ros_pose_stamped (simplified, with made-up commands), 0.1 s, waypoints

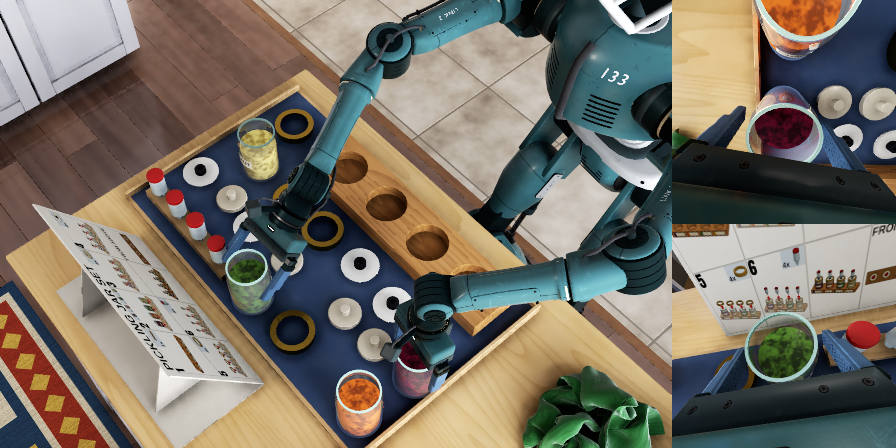R 773 -105 96, 75 14 -64, 17 -99 -1, 102. L 608 201 92, 8 0 -100, -5 -100 0, 102. Base. Camera 1039 682 1497, -28 -47 -84, -84 54 -2
right_pose: {position: {x: 0.7734, y: -0.1048, z: 0.0962}, orientation: {x: -0.903, y: -0.076, z: -0.421, w: 0.040}}
right_gripper: {position: 0.1020}
left_pose: {position: {x: 0.6081, y: 0.2011, z: 0.0918}, orientation: {x: 0.999, y: -0.027, z: 0.043, w: 0.001}}
left_gripper: {position: 0.1020}
base: {forward: 0.0000, left: 0.0000, turn_left: 0.000}

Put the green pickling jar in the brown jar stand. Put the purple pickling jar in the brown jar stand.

right_pose: {position: {x: 0.7732, y: -0.1049, z: 0.0943}, orientation: {x: -0.906, y: -0.071, z: -0.416, w: 0.043}}
left_pose: {position: {x: 0.6079, y: 0.2010, z: 0.0903}, orientation: {x: 0.999, y: -0.029, z: 0.044, w: 0.002}}
left_gripper: {position: 0.1028}
base: {forward: -0.0004, left: -0.0002, turn_left: 0.000}
